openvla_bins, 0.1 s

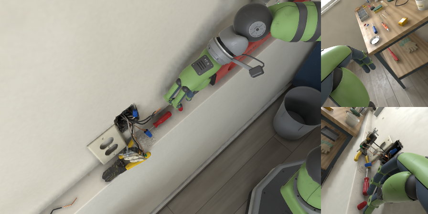R 62 -20 718, -20 45 87, -84 38 -39, 21, tips 15 23 147, 23 60 144, 6 59 144. L 256 453 385, 7 45 89, 75 -62 25, 118, tips 15 27 141, 23 -110 144, 6 -110 144. Camera 688, -6 -45 -89

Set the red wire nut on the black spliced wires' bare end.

127 130 133 128 128 128 47 128 128 128 128 128 128 128 128 128 128 128 128 128 128 128 255 128 128 128 128 128 128 128 128 128
